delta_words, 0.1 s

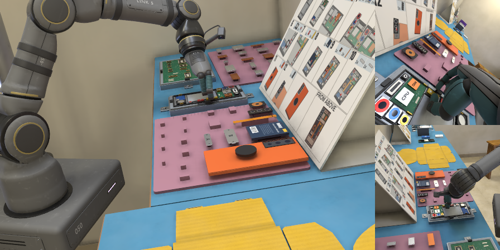R 9 329 911, 13 99 -4, 0 -4 -100, 5, tips 14 27 90, 15 53 92, 6 37 55. Base. Camera 352, -6 39 92, 99 14 0

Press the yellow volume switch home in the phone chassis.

R up 1 near 10 tipnear 4 cw 1 tipleft 6 close 1t500500500i500500499m500500505 B500500500
